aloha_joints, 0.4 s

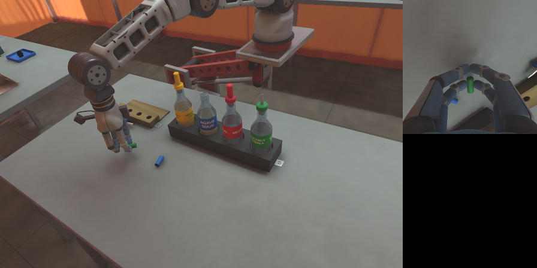R joints 96 70 36 0 74 125, 218 -782 48, 0 0 -100, -76 65 0, 0, tips 18 -6 146, 18 7 146, -18 14 147, -18 -13 147. Torso joints 372. Base. Camera 826 -1050 582, -53 53 -66, 77 62 -13
[1.670, 1.219, 0.622, 0.001, 1.298, 2.183, 0.00, 0.018, -0.006, 0.146, 0.018, 0.007, 0.146, -0.018, 0.014, 0.147, -0.018, -0.013, 0.147, 0.372, 0.000, 0.000, 0.000]

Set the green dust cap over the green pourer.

[1.662, 1.114, 0.788, 0.032, 1.199, 2.143, 0.00, 0.018, -0.005, 0.145, 0.018, 0.005, 0.145, -0.018, 0.009, 0.145, -0.018, -0.008, 0.145, 0.372, 0.000, 0.000, 0.000]
